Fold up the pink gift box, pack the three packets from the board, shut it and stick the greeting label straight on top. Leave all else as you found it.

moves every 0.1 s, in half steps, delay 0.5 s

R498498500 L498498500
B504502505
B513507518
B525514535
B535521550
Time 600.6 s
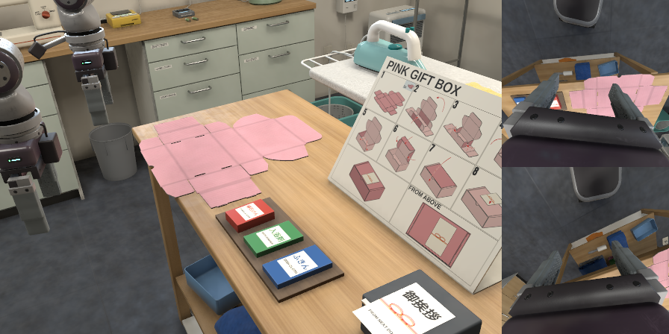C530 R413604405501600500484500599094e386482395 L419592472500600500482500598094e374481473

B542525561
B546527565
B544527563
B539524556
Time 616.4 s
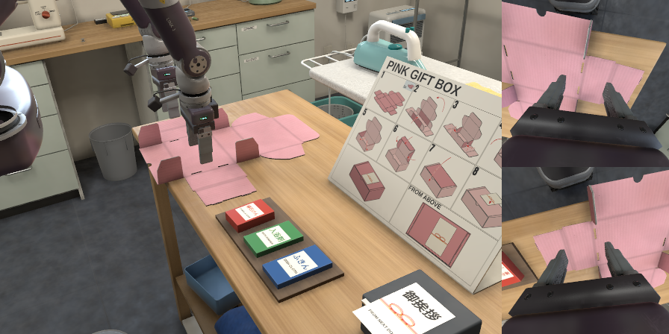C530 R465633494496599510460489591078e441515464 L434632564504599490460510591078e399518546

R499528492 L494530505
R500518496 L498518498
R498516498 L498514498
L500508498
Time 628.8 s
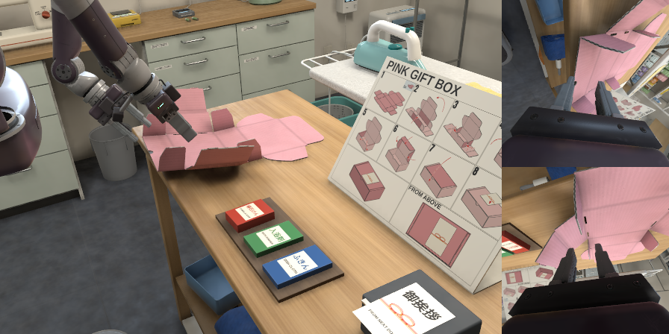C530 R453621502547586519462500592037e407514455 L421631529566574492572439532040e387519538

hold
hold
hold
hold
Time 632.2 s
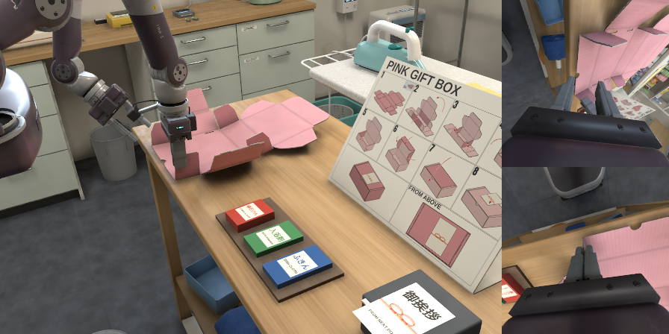C530 R448640500491600496464501593007e436520479 L420631529567574492572439532040e388519538

hold
hold
R491480489495500508500 L497514484513498469495
R482462479492500519500 L491526471527496439490
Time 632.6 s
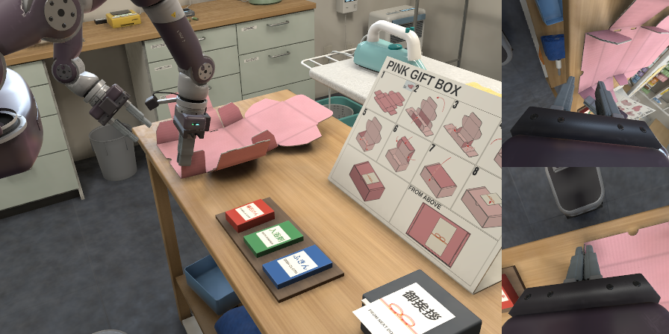C530 R450640501476597491464500593007e439524478 L421631529566574492572439532040e388519538

R478456478490500523500 L483526465534494427500
R478458480490500523500 L479522466534494431500
R487472485491500517500 L482512475522496456500
L489502489509498483500
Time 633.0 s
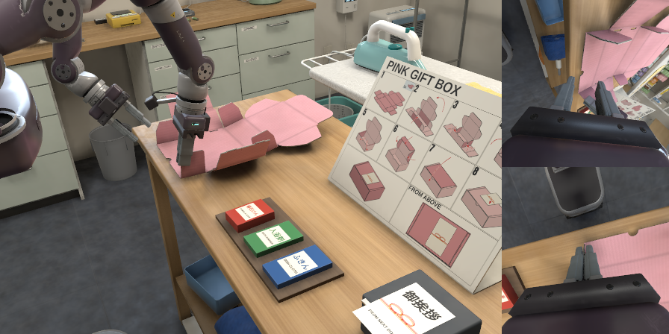C530 R450640501476597491464500593007e439524478 L421631529566574492572439532040e388519539

R498498496
hold
hold
hold
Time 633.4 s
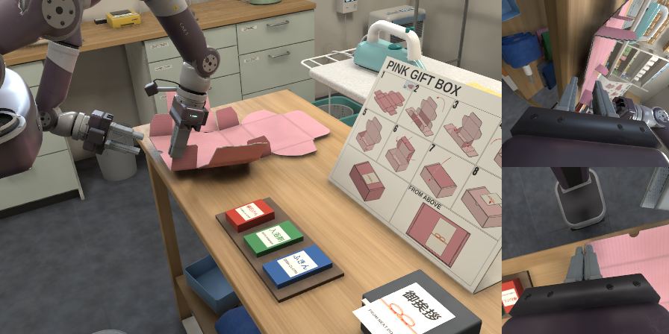C530 R446632497462591485464501593007e440522476 L419636523593536507535408517030e386552536

hold
L532504501502504496500
L563508505501506494497
L565508504
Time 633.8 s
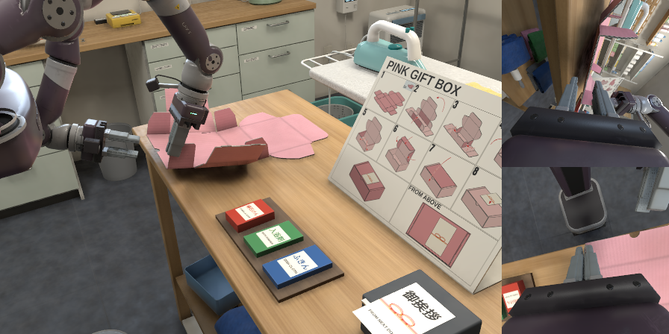C530 R445631496459590483464502593007e440522476 L417637522595529509528405513030e384557534

L552508501
L546506500
L544504500500500500473
L526502500
L508500499
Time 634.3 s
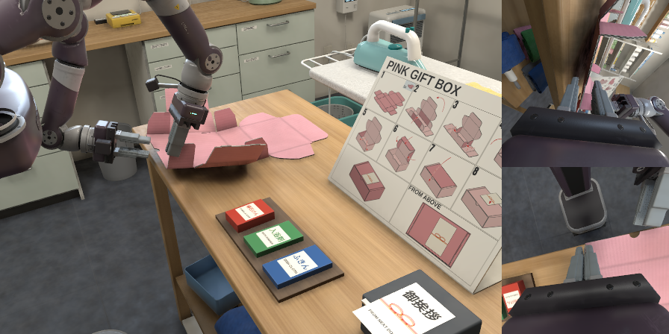C530 R445631496459590483464502593007e440522476 L428638523596526506525404512027e390558530

hold
R498498500502500500520
hold
hold
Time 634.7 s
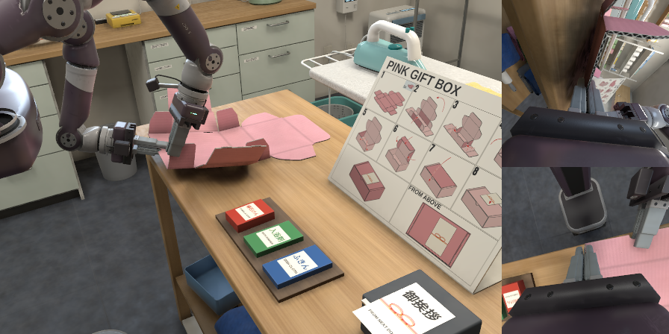C530 R445631496459590483464502593007e440522476 L436640523596526506525404512007e394558527

hold
R500494498502500496505
R510462503510500475500
R527432512516498458507 L500498500498500504500
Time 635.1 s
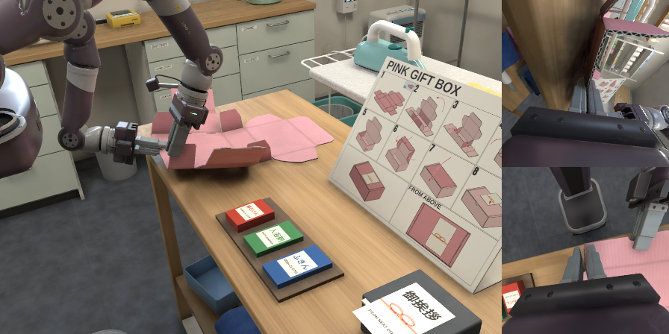C530 R445631496459590483464501593027e440522476 L436640523596526506525404512007e394558526

R555442527517498460500 L500498500492500519500
R582474543512496473508 L500500500485500537500
R597494550508492481500 L502502500482500546500
R599500552507486483511 L504504500480500548500
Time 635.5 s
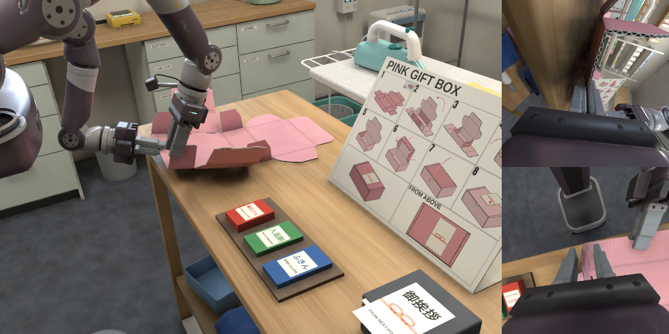C530 R446630496462591484464501593032e440521475 L436640523596526506525404512007e394558526

R586504543507462483500 L504506500478500548500
R573508530507436483508 L502506500478502550500
R556510519505420486500 L502506500478502550500
R541510510503416488508 L502506500478500550500
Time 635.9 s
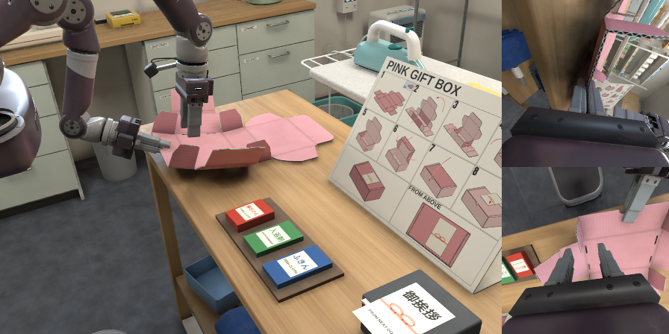C530 R462620505488599495461500592047e437511473 L437640524589546503545413521007e396545527

R531512505501416490500 L504504502480500548500
R526512504501418490507 L506502501480500548500
R526510504501418490500 L506502503480500548500
R526512504499420492508 L506504503480500546500
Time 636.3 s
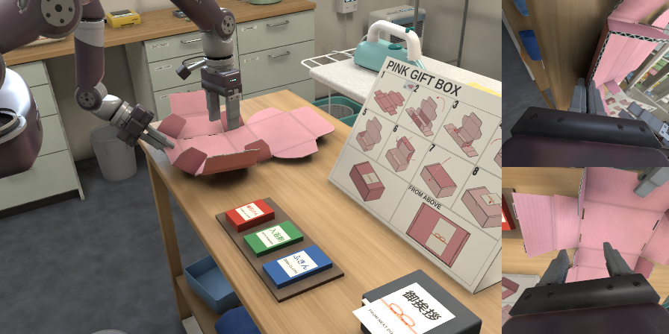C530 R477621512499600497433502574066e440518474 L438641524571570494568434531007e398533528

R522510504499426492500 L506508503482500542500
R520508504499432492500 L508510503481500538500
R514504503501446494500 L504512502487500531500
R506502501502472496500 L498514502493498517500
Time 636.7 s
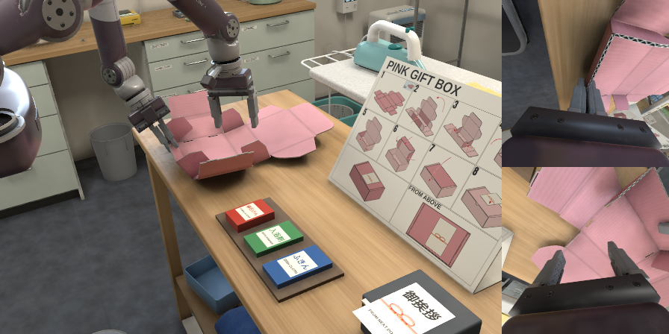C530 R485624513509600500401509512081e442522475 L440641524540589480587470540008e405521530

R500500500500494498500
R498498500 L494514499498498502500
hold
hold
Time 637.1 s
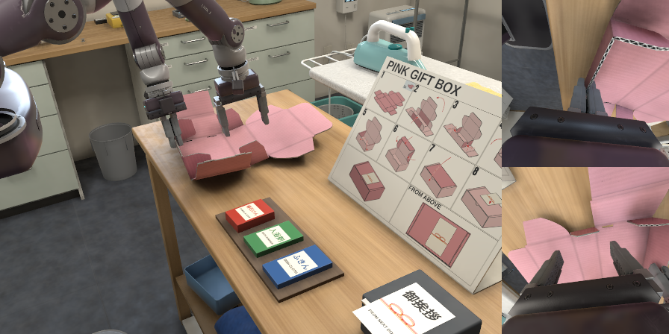C530 R489626514512599505408513463089e443524474 L441640525514594468592500540007e412520534

hold
hold
hold
R498498502
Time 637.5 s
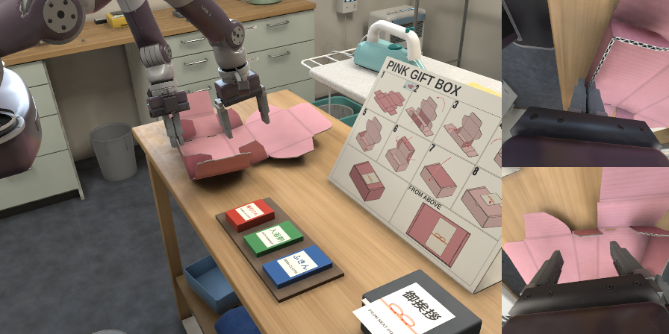C530 R489626514513599506409514460089e443524474 L442640525513594468591501541007e412520534

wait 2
R500498502
hold
R500502500
R501524492498506502500
R505548484498512504500
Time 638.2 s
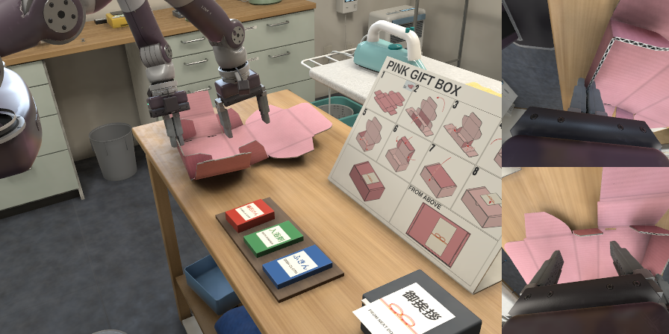C530 R489626514513599506409514461089e443524474 L442640525513594468591501541007e412520534

R506562481498514504500
R504560482498514504500
R495546486498508504500
R485528491500504504500
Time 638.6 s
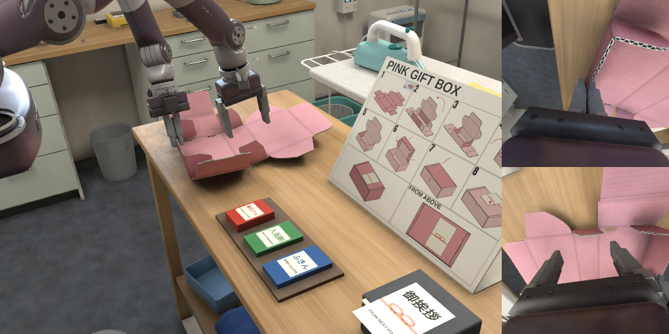C530 R490627514513599505409514461089e443525474 L442640525513594468591501541007e412520534

R482508496
R482492496500500500500
R478478496498498504500
R467472493495500510500
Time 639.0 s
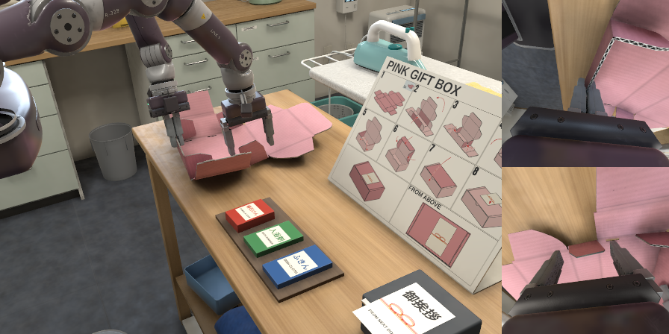C530 R490641510509600502405509470089e447536474 L442640525513594468591501541007e412520534

R459474490495500512500
R453480488495500512500
R451488488495500514500
R449496486493500517500
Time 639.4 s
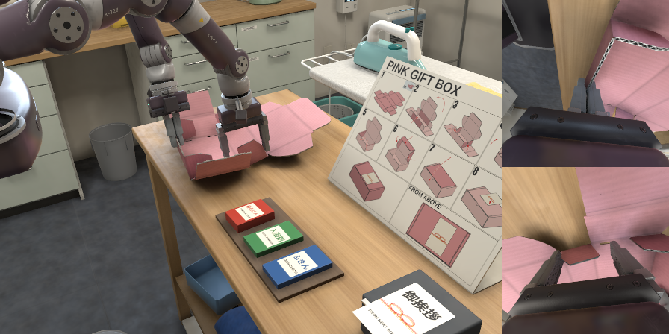C530 R487641509508600503405509471090e446534474 L442640525513594468591501541007e412520534

R451504486495500516500
R455512486495498512500
R465520487496500502500
R477524490500500496500
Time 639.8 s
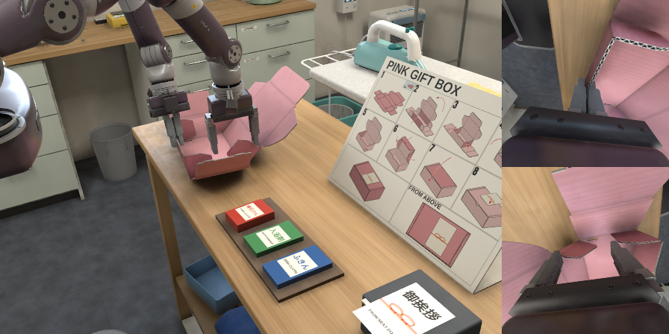C530 R480634508502600501404502471090e444527474 L442640526513594468591501540007e412520534

R483524493500500498500
R490522495498500502480
hold
hold
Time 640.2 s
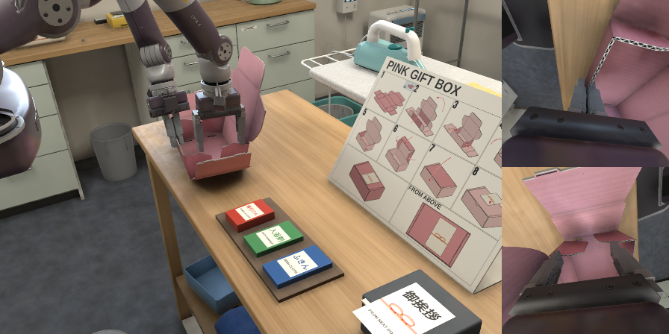C530 R472633506497600499404497471089e442522474 L442640525513594468591501540007e412521534

hold
hold
hold
L492506499498498502519
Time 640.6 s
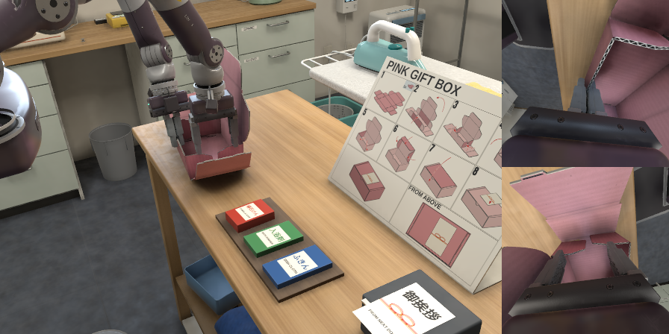C530 R470634505500600500404500471069e440520475 L442640526512594468591502541007e412521534

L490492501
L493450515
L491418531500496500500
L491420555496478500500
L493436577492458503500
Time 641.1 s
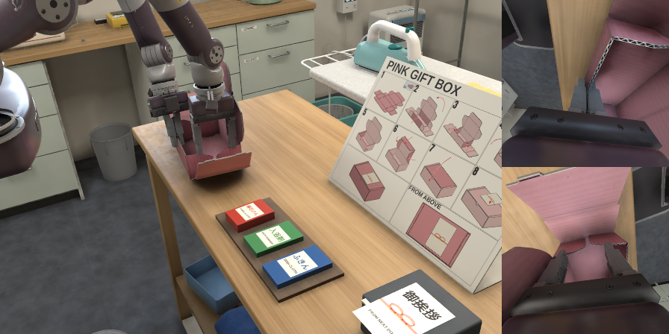C530 R470634505500600500404500471069e440521475 L442640525512594468591502541011e412521534

L496454593488444503500
L499466602486436501500
L501474606486432503500
L503480606484430505497
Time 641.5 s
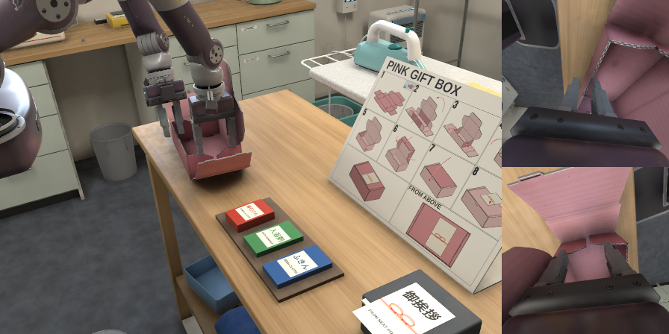C530 R470634505501600500404501471068e440520475 L440631529513594468591502542026e408513535

L509488608482430506500
L513494607483432508500
L515498607481430508500
L515506601481434508491
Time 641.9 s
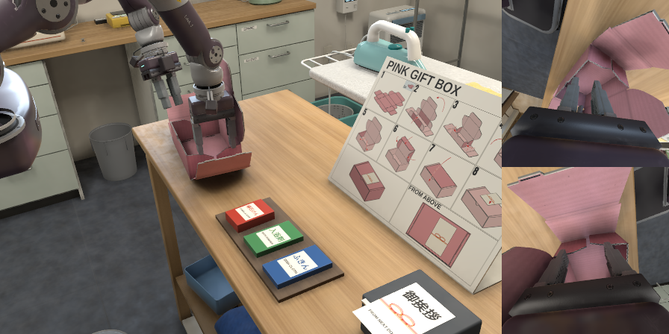C530 R470634505501600500404501471068e440520475 L439620548524591468567508573026e398507545

L514538571480454504500
L511566537480474500500
L507550511
L502518500498498498500
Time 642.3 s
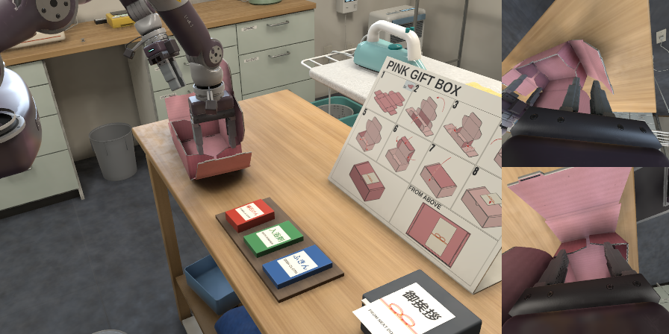C530 R470634505501600500404501471068e440520475 L441617572535589472521522595023e391511556

hold
hold
hold
hold
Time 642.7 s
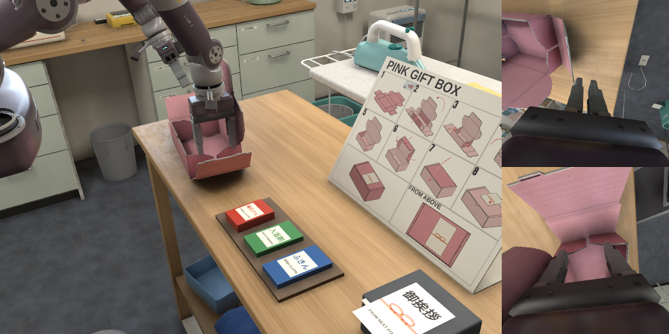C530 R470634505501600500404501471068e440520475 L443626588542586470485538591014e390528565

hold
L502500500
L504500500
hold
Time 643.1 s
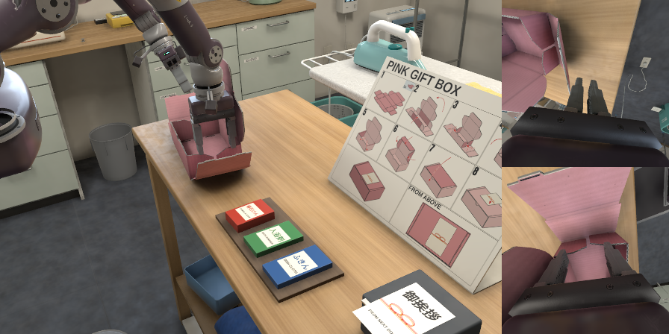C530 R470634505501600500404501471068e440520475 L443627588542586471486538591014e390528565

hold
L500500498
hold
R498514496500498504504 L503510484498500500500
L506528457496498498500
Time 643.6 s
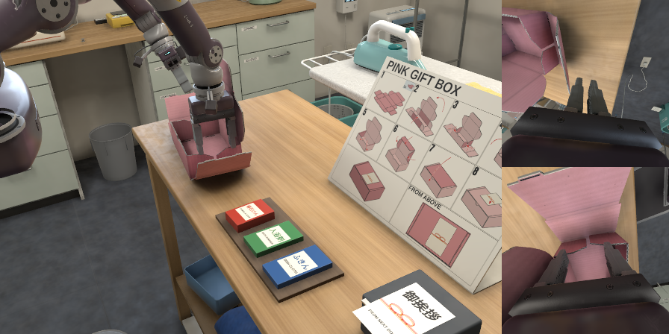C530 R470634505501600500404501471068e440520475 L444627588542586471486538591014e390529565

L510534435492500497506
R500514496500500502500 L515528424488502497500
L522512426484504495540
L532494425479508494540
R498516496 L533486423483508493512
L529492421
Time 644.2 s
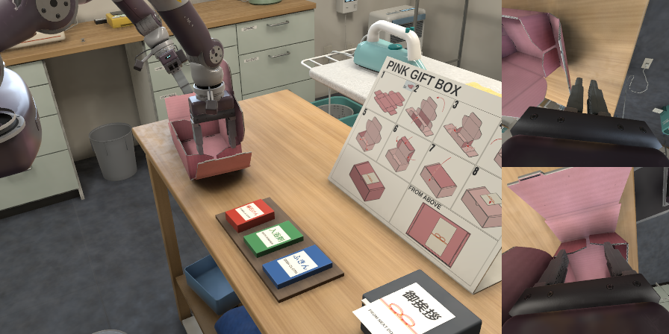C530 R470634505501600500404501471068e441520475 L444630584543585470486540591014e391530564

L524500428506496501487
L517504440523490506500
L510512455535486505486
L504516476542482502500
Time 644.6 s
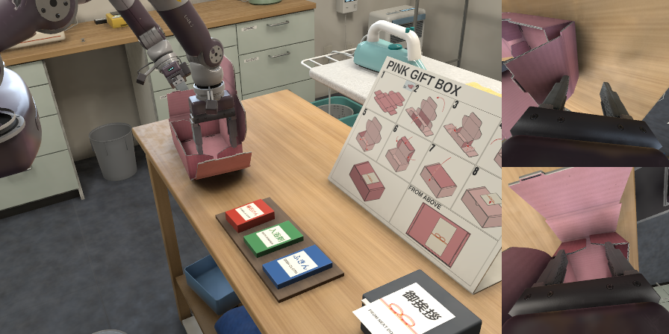C530 R470634505501600500404501471072e440520475 L449633568545579459490551586060e396532561

L499522492544482500500
L498524498542482498500
L502530500538484495500
L506538503533486491500
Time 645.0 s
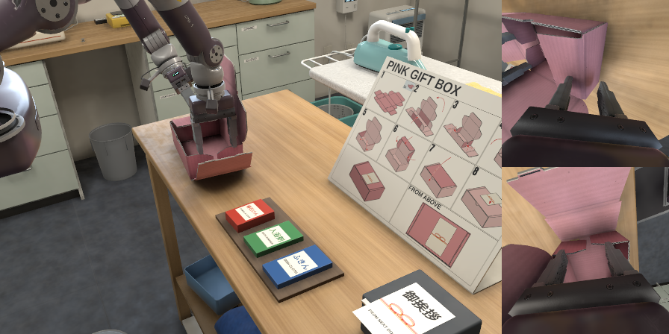C530 R470634506501600500404501471071e441520475 L455632554545581463488547588048e402525552

L509542507529486487500
L502528520521490490500
L492510527510496497460
L496500520502500500460
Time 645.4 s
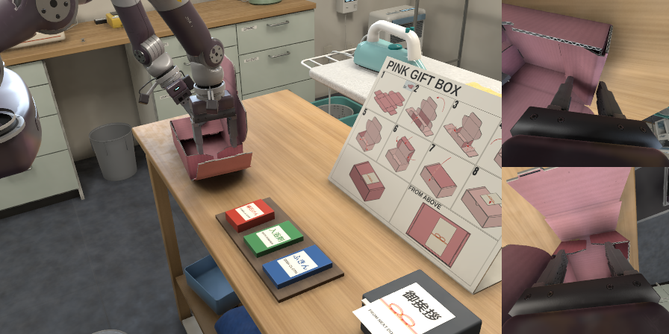C530 R470634506501600500404501471071e441520475 L456637551549587495476519595045e406521540

L499498508502500500460
L498500504502500500490
L500502500502500502491
L502500498502500502492
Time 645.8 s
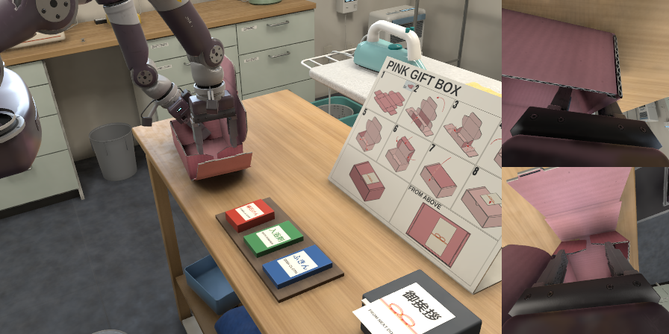C530 R471634505501600500404501471071e441520475 L456644554554582518468501595045e407530535

L502500498502500500492
L502500498502500500492
hold
L502500496502500500493
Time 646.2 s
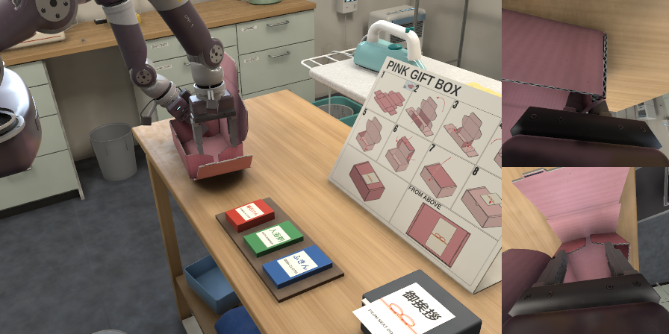C530 R471634506501600500404501471071e441520475 L456644556555582517468501595017e406530536

L502500496502500500493
L502500496502500500493
hold
hold
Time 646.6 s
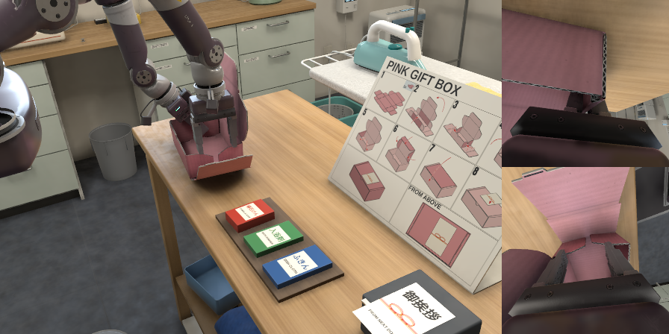C530 R471634506501600500404501471071e441520475 L455644556555582518468501595014e406530536

L502508496500500500508
L502516496
L502524496
L502522496
hold
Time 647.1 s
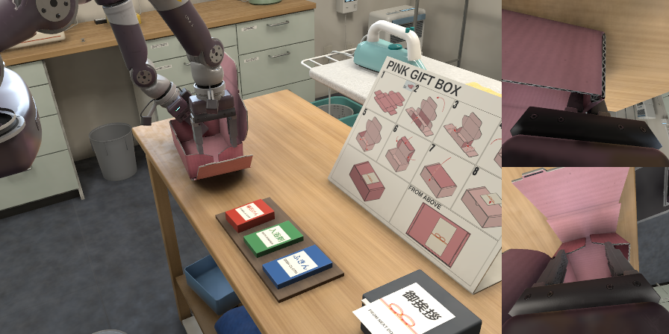C530 R471634506501600500404501471071e441520475 L455644556554582518467500595013e407530535

hold
hold
R493476495500498502500 L502512496500500498490
R493436489500498502474 L502510496
